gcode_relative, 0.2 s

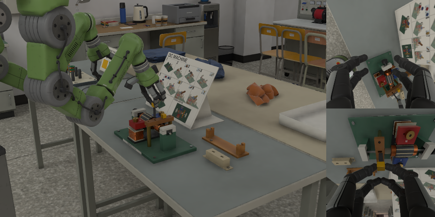R 542 -128 998, 40 -8 -91, 21 98 0, 13, tips 19 -13 146, 18 16 146, -18 6 143, -18 -5 144. L 528 157 1057, 41 -3 -91, 80 -47 38, 60, tips 19 38 147, 18 -38 146, -18 -38 146, -18 38 146. Base. Camera -434 -1195 1488, 64 68 -34, 72 -69 -2

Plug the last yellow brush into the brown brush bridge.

T1 G91 G1 X0.1 Y0.1 Z-2.2 A0.0 B0.0 C0.0 S0.0
T2 G91 G1 X0.0 Y0.0 Z0.0 A0.0 B0.0 C0.0 S60.0
